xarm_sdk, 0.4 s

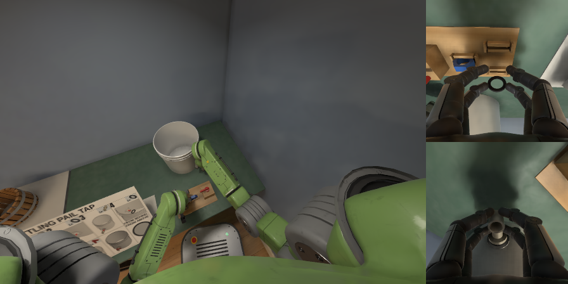R 491 -16 64, 25 0 -97, -80 56 -21, 5, tips 19 -11 145, 18 10 145, -18 15 145, -18 -15 145. L 308 129 59, 29 8 -95, -26 97 0, 30, tips 18 23 147, 18 -23 147, -18 -23 146, -18 24 146. Base. Camera 103 -10 818, 57 -9 -81, -15 -99 0
right.set_servo_cartesian([490.8, -15.6, 64.0, -168.0, 7.9, -123.5])
right.set_gripper_position(36)
right.move_thumb(18.6, -11.4, 145.0)
right.move_index(18.4, 10.0, 145.1)
right.move_middle(-18.4, 15.2, 145.3)
right.move_ring(-18.4, -15.4, 145.2)
left.set_servo_cartesian([308.3, 129.3, 58.6, 179.9, 17.8, -165.1])
left.set_gripper_position(200)
left.move_thumb(18.4, 23.0, 146.6)
left.move_index(18.4, -22.8, 146.8)
left.move_middle(-18.4, -23.5, 146.4)
left.move_ring(-18.4, 24.1, 146.4)
base.move(0.0, 0.0, 0.0)

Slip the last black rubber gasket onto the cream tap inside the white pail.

right.set_servo_cartesian([490.8, -15.4, 64.1, -168.0, 7.9, -123.5])
right.set_gripper_position(0)
right.move_thumb(18.2, -7.7, 143.8)
right.move_index(19.4, 4.6, 142.8)
right.move_middle(-17.4, -4.7, 136.3)
right.move_ring(-17.4, 3.6, 137.2)
left.set_servo_cartesian([314.9, 130.0, 114.4, 180.0, 17.8, -170.9])
left.set_gripper_position(204)
left.move_thumb(18.4, 23.0, 147.0)
left.move_index(18.4, -23.1, 146.9)
left.move_middle(-18.4, -19.2, 145.2)
left.move_ring(-18.4, 18.1, 145.5)
base.move(0.0, -0.1, 0.0)
